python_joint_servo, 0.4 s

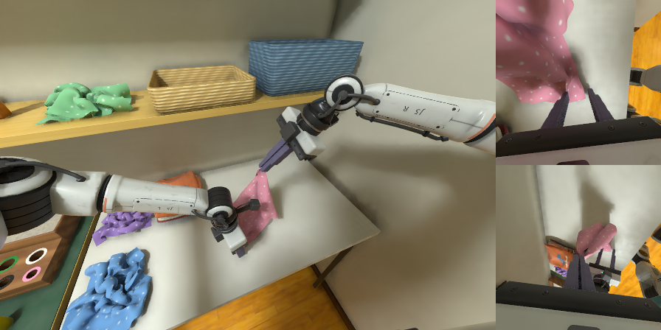R joints 97 56 -88 106 -77 65 127, 504 -143 1061, 24 47 -85, -93 -14 -34, 3. L joints 88 8 -117 93 -96 55 16, 407 -34 811, 5 -13 -99, -95 -31 -1, 48. Torso joints 398. Base. Head -12 40. Camera 153 -18 1377, 75 -16 -64, -21 -98 0
right.servo_j([1.694, 0.969, -1.541, 1.858, -1.344, 1.130, 2.218])
right.gripper.move(0.003)
left.servo_j([1.541, 0.133, -2.041, 1.626, -1.681, 0.968, 0.285])
left.gripper.move(0.048)
torso.move(0.398)
base.move(0.000, 0.000, 0.000)
head.move(-0.208, 0.700)

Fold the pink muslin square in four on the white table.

right.servo_j([1.692, 0.969, -1.541, 1.855, -1.343, 1.129, 2.215])
right.gripper.move(0.005)
left.servo_j([1.520, 0.130, -2.050, 1.606, -1.694, 0.954, 0.277])
